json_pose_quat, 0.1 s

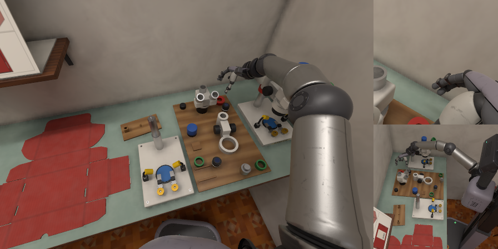R 687 -110 132, -10 43 -90, 96 29 3, 70, tips 13 -2 105, 20 80 106, 5 80 106, -8 34 55. Base. Camera 124 5 588, 59 5 -81, 8 -100 0
{"arm": {"position": [0.687, -0.110, 0.132], "rotation": [0.174, -0.578, -0.783, -0.147], "gripper": 0.070, "thumb": [0.013, -0.002, 0.105], "index": [0.020, 0.080, 0.106], "middle": [0.005, 0.080, 0.106], "ring": [-0.008, 0.034, 0.055]}, "base": [0.000, 0.000, 0.000]}

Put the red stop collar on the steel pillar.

{"arm": {"position": [0.698, -0.113, 0.095], "rotation": [0.177, -0.654, -0.715, -0.172], "ring": [-0.009, 0.034, 0.054]}}
